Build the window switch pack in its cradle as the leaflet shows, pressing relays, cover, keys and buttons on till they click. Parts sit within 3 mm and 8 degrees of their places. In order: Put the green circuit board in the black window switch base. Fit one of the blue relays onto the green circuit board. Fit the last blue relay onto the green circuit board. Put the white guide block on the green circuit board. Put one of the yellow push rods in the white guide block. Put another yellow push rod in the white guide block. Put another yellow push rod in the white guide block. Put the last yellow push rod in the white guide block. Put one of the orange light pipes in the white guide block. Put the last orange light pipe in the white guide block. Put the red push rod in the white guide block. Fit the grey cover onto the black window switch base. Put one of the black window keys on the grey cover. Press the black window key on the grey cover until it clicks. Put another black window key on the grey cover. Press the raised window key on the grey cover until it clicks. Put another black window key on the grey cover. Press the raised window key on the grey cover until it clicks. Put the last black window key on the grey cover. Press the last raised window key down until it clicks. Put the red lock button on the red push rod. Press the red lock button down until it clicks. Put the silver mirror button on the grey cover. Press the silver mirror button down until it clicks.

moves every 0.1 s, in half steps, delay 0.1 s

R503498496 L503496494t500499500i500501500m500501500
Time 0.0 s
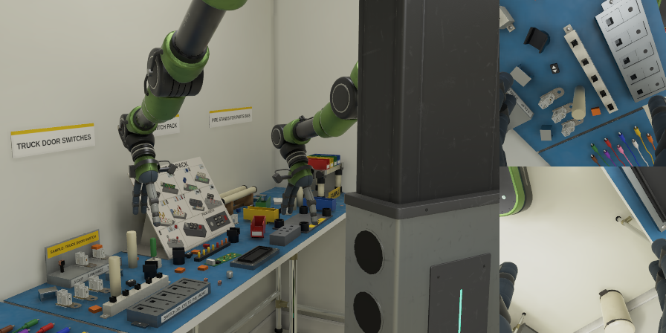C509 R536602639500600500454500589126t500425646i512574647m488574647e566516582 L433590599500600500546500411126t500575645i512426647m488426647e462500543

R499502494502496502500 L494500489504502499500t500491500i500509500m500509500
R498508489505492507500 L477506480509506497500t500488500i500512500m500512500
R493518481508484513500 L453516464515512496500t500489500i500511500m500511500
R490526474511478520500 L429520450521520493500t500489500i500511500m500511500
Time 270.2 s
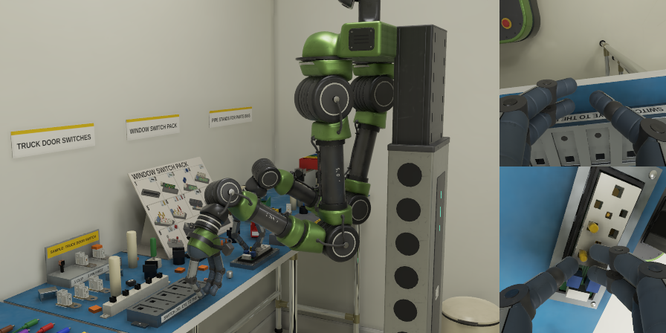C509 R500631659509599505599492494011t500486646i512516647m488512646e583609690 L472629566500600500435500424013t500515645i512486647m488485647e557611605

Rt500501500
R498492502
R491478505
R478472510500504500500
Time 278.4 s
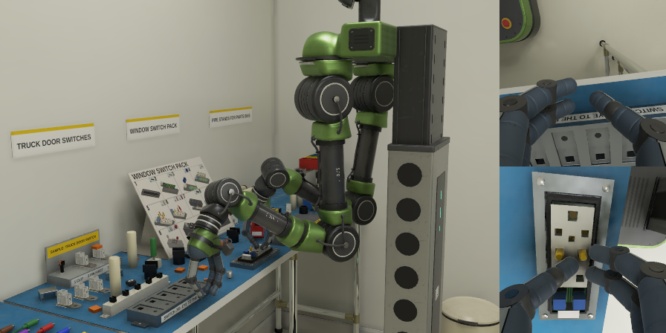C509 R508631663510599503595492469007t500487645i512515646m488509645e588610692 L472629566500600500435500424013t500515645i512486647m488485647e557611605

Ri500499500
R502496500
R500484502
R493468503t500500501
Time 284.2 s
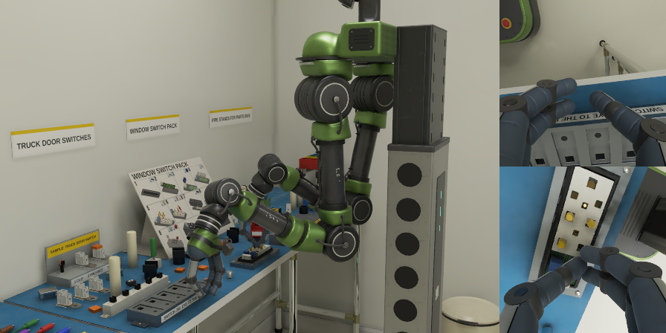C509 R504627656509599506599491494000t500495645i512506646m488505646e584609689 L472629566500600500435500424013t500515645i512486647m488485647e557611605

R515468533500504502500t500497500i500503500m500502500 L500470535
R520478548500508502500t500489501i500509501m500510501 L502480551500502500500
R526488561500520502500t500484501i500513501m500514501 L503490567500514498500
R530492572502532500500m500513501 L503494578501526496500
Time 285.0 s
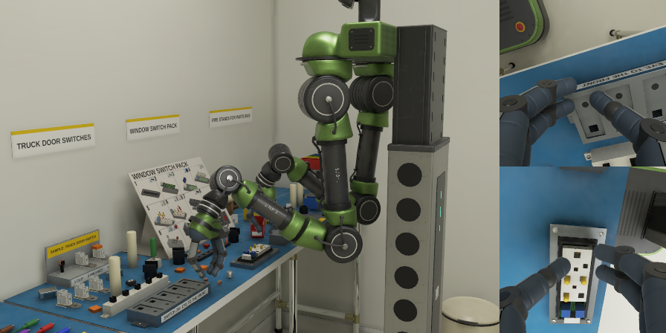C509 R512621676508600503595493471023t500479646i512519647m488520647e592611695 L472625587502600499423501436013t500515645i512486647m488485647e560610603

R552496624502542502500 L501502630501530496500
R550494624502542502500 L499502630501530496500
R550494624504542503500 L499502628501530496500
R550496624504544503500 L499502628501530496500
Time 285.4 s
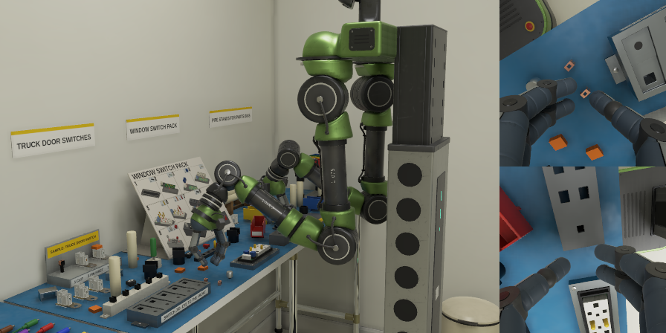C509 R522621701507600501583495444024t500479646i512520647m488520647e603611699 L472625613504600497411503454013t500515645i512486647m488485647e558610599

R554496623504544503500 L501502628501530496500
R559496621502544502500 L501500628503530496500
R563496618502542500500 L501502628503530496500
R568494615504542501500 L499502628502530498500
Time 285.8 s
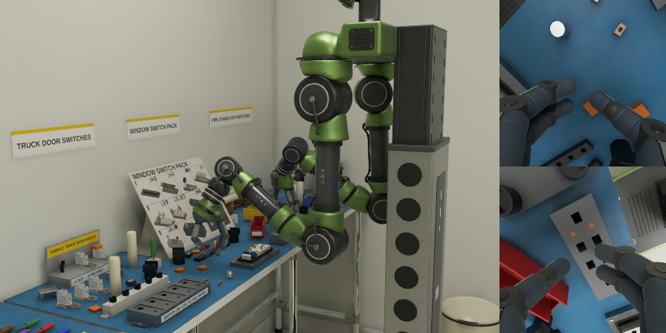C509 R532620723506600500565496424024t500479646i512520647m488520647e610611698 L472626636506600496404505472013t500515645i512486647m488485647e550611601

R575494610504542503500 L499502628500530498500
R579494607504544503500 L499500628501530496500
R586496604504544503500 L499500628501530496500
R588496602504542501500 L499502626501530496500
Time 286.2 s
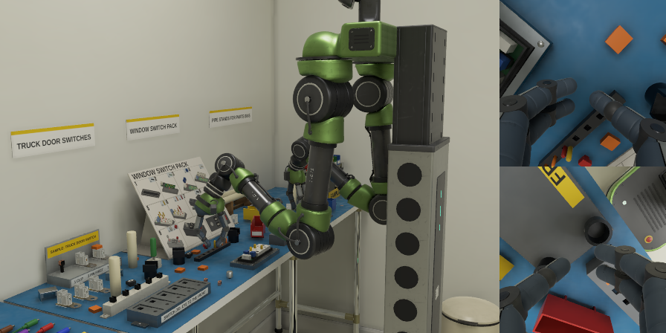C509 R545619742504600499542497409024t500479646i512520647m488520647e613610693 L471626659507600494401506490013t500515645i512486647m488485647e540610609

R591496600502542500500 L500502622500530498500
R591496598502542500500 L501500614502528498500
R591496598502542502500 L501500591502522498500
R591494598504542503500 L502500563502516498500
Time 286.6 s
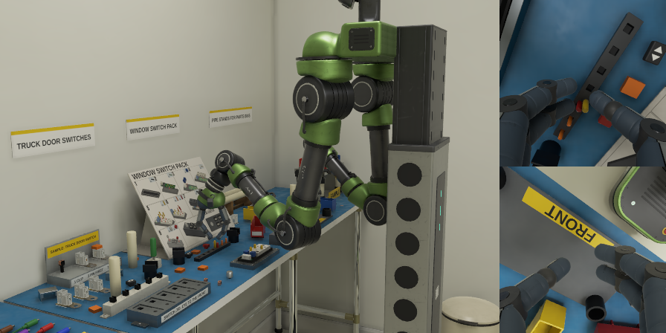C509 R561619760503600498517498401024t500479646i512520647m488520647e610610689 L471627680507599493401508508013t500515645i512486647m488485647e533608621

R593494599504544501500 L501500533
R591494598504544501500 L500498512
R590494594502542500500
R582494589502538500500
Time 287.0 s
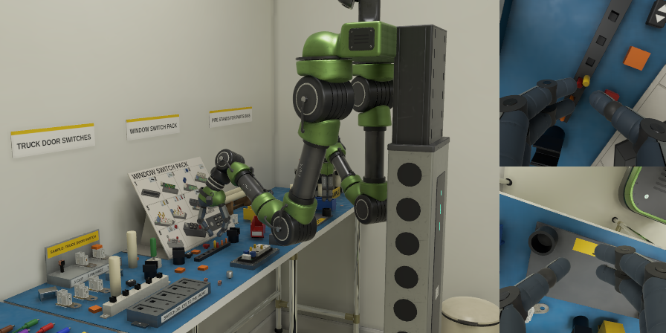C509 R577618778500600499490499401024t500479646i512520647m488520647e603611694 L471627687508599493401509513013t500515645i512486647m488485647e531606625

R567496572502530500500
R548496553502522500500
R528496529
hold
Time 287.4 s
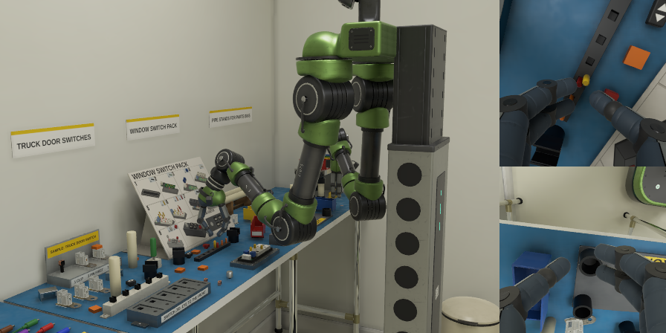C509 R588617789499600499473499404024t500479646i512520647m488520647e600611704 L471627687508599493401509513013t500515645i512486647m488485647e531606625

hold
hold
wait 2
R499500496 L500500498
L501500496
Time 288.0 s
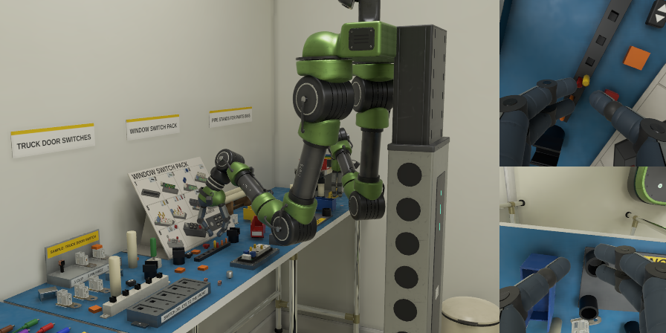C509 R589617791500600499472499404024t500479646i512520647m488520647e600611705 L471627687508599493401509513013t500515645i512486647m488485647e531606625

hold
hold
hold
R500498498 L498514498
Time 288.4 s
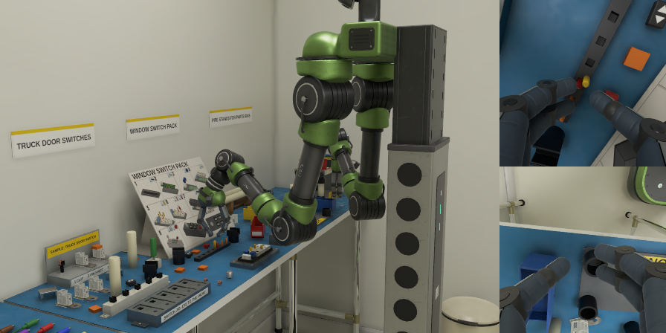C509 R589617791500600499472499404024t500479646i512520647m488520647e600611705 L471627687508599493401509513013t500515645i512486647m488485647e531607625

L498526498
L498534498
L500530498
L500520498
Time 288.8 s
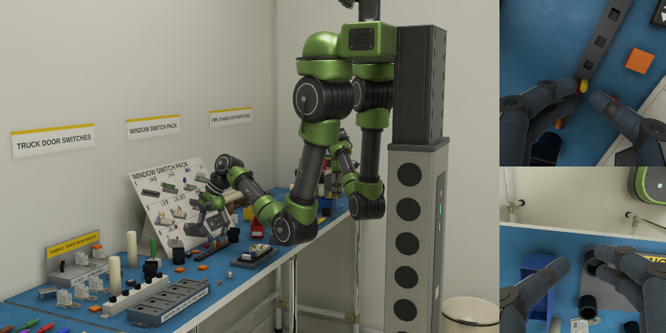C509 R589617791500600499472499404024t500479646i512520647m488520647e600611705 L471632687508599493401509513013t500515645i512486647m488485647e531607624

hold
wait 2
Lt500496500i500504500m500504500
Lt500495500i500505500m500505500
Li500505500m500505500
